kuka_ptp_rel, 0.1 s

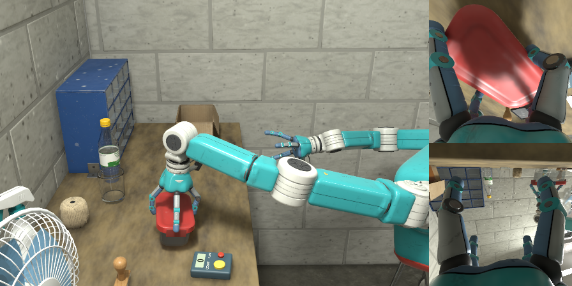R joints 83 15 -57 88 19 -31 5, 559 203 82, 53 84 -9, -57 43 70, 126, tips 0 -73 123, 73 0 123, 0 73 123, -73 0 123. L joints 104 80 -85 37 -84 97 -147, 534 657 82, 9 10 -99, -58 -80 -13, 90, tips 0 55 123, 91 0 113, 0 -49 123, -91 0 113. Torso joints 217. Camera -250 1271 744, 65 -63 -43, -70 -71 -1

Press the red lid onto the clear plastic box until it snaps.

R: PTP_REL {A1 0.01, A2 -0.03, A3 0.00, A4 0.02, A5 -0.03, A6 -0.05, A7 0.00}
L: PTP_REL {A1 -0.80, A2 0.11, A3 0.09, A4 0.00, A5 0.16, A6 -0.90, A7 -0.75}
L: GRIP(75.5)
